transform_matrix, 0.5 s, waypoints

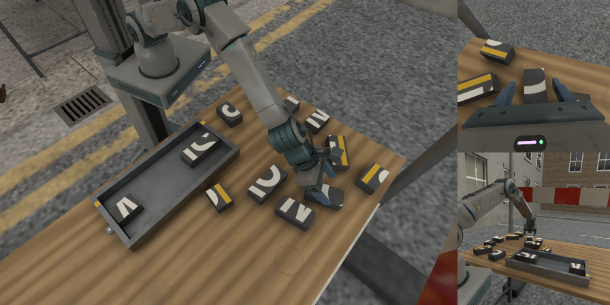R 803 -209 70, 66 8 -75, 11 -99 -1, 77. Base. Camera 715 -597 698, -28 48 -83, 88 47 -2
matrix: 0.745 0.105 0.659 0.803 0.072 -0.994 0.077 -0.209 0.664 -0.010 -0.748 0.070; gripper: 0.077
base: 0.000 0.000 0.000

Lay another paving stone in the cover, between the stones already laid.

matrix: 0.746 0.096 0.659 0.803 0.071 -0.995 0.065 -0.211 0.662 -0.001 -0.750 0.046
